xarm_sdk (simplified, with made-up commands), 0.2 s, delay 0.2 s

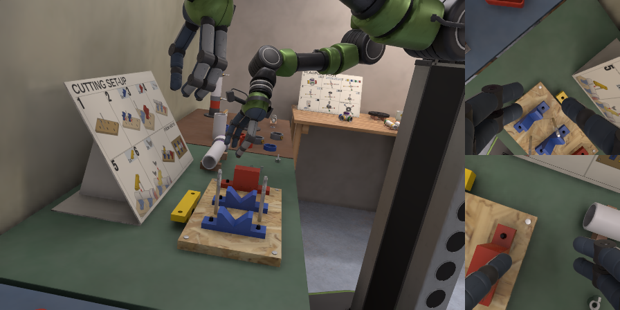R 451 -95 891, 34 -4 -94, 5 -100 6, 60, tips 0 -39 145, 12 38 147, -12 38 147. L 624 213 1078, 23 6 -97, 41 -91 4, 37, tips 0 27 145, 12 -27 147, -12 -27 147. Base. Camera 675 716 1135, -25 -92 -31, -97 22 11
right.set_servo_cartesian([451.2, -94.8, 890.8, 176.1, -19.6, 4.2])
right.set_gripper_position(403)
right.move_thumb(0.0, -39.0, 145.4)
right.move_index(11.5, 37.9, 146.7)
right.move_middle(-11.5, 37.7, 146.8)
left.set_servo_cartesian([624.4, 212.8, 1077.8, 177.9, -13.6, 24.5])
left.set_gripper_position(250)
left.move_thumb(0.0, 27.4, 145.0)
left.move_index(11.5, -26.8, 146.7)
left.move_middle(-11.5, -26.7, 146.9)
base.move(0.0, 0.0, 0.0)

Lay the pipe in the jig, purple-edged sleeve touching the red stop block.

right.set_servo_cartesian([457.1, -152.4, 892.5, 166.1, -16.5, 25.4])
right.set_gripper_position(404)
right.move_thumb(0.0, -38.9, 145.3)
right.move_middle(-11.5, 38.1, 146.8)
left.set_servo_cartesian([624.3, 212.9, 1077.6, 178.0, -13.6, 24.4])
left.set_gripper_position(251)
left.move_thumb(0.0, 27.5, 145.0)
left.move_index(11.5, -26.9, 146.7)
left.move_middle(-11.5, -26.8, 146.8)
base.move(0.0, 0.1, 0.0)
